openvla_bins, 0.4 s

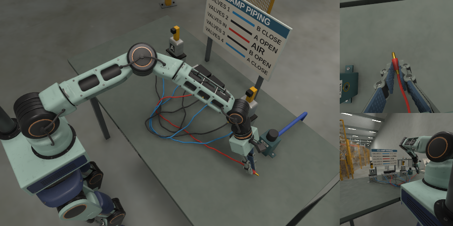R 312 210 1013, 32 76 56, -66 61 -45, 12. Base. Camera 1008, 0 -59 -81

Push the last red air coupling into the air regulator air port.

128 116 116 128 95 82 12 128 128 128
